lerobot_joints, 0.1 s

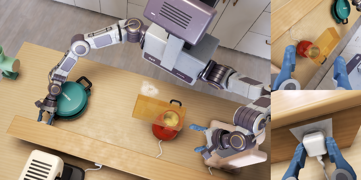R joints 86 45 29 54 -31 -2 121, 590 -396 123, 87 22 -43, 25 -97 2, 35. L joints 160 49 49 89 74 -66 101, 366 245 471, 11 -58 -81, -61 -68 40, 72. Torso joints 644. Base. Camera 677 114 1322, -38 -17 -91, -53 85 6
{"right_j1.pos": 86.1, "right_j2.pos": 45.2, "right_j3.pos": 28.8, "right_j4.pos": 53.9, "right_j5.pos": -31.2, "right_j6.pos": -1.8, "right_j7.pos": 120.9, "right_grip.pos": 48, "left_j1.pos": 159.5, "left_j2.pos": 48.7, "left_j3.pos": 48.9, "left_j4.pos": 88.5, "left_j5.pos": 74.3, "left_j6.pos": -65.7, "left_j7.pos": 101.4, "left_grip.pos": 100, "t1.pos": 644.3, "forward.pos": 0.0, "left.pos": 0.0, "turn_left.pos": 0.0}

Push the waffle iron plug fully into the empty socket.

{"right_j1.pos": 85.2, "right_j2.pos": 44.2, "right_j3.pos": 29.5, "right_j4.pos": 51.8, "right_j5.pos": -30.7, "right_j6.pos": -2.3, "right_j7.pos": 121.7, "right_grip.pos": 0, "left_j1.pos": 159.5, "left_j2.pos": 48.6, "left_j3.pos": 48.9, "left_j4.pos": 88.4, "left_j5.pos": 74.3, "left_j6.pos": -65.8, "left_j7.pos": 101.3, "left_grip.pos": 100, "t1.pos": 644.3, "forward.pos": 0.0, "left.pos": 0.1, "turn_left.pos": 0.0}
